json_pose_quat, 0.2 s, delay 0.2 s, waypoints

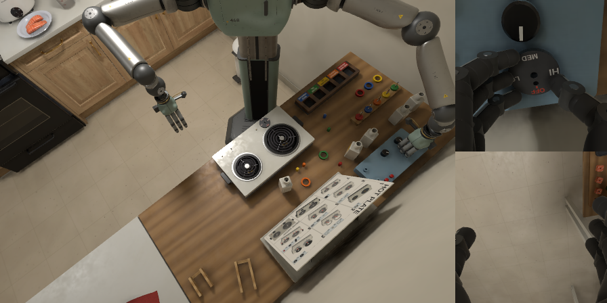R 387 -343 183, 0 0 -100, 78 62 0, 115, tips 0 -67 145, 23 66 147, 0 66 147, -23 66 147. L 417 701 61, 0 1 -100, -49 87 1, 35, tips 0 27 143, 23 -20 146, 0 -25 145, -23 -16 146. Base. Camera 964 122 1204, -38 -17 -91, -13 98 -13
{"right": {"position": [0.387, -0.343, 0.183], "rotation": [0.000, 0.434, 0.901, 0.001], "gripper": 0.115, "thumb": [0.000, -0.067, 0.145], "index": [0.023, 0.066, 0.147], "middle": [0.000, 0.066, 0.147], "ring": [-0.023, 0.066, 0.147]}, "left": {"position": [0.417, 0.701, 0.061], "rotation": [0.002, -0.255, 0.967, 0.004], "gripper": 0.035, "thumb": [0.000, 0.027, 0.143], "index": [0.023, -0.020, 0.146], "middle": [0.000, -0.025, 0.145], "ring": [-0.023, -0.016, 0.146]}, "base": [0.000, 0.000, 0.000]}

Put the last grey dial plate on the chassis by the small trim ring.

{"right": {"position": [0.388, -0.342, 0.183], "rotation": [0.001, 0.428, 0.904, 0.002], "index": [0.023, 0.065, 0.147], "ring": [-0.023, 0.065, 0.147]}, "left": {"position": [0.416, 0.701, 0.063], "rotation": [-0.004, -0.252, 0.968, 0.004], "gripper": 0.020, "thumb": [0.000, -0.003, 0.130], "index": [0.023, -0.002, 0.140], "middle": [0.000, -0.012, 0.141], "ring": [-0.023, 0.000, 0.139]}}
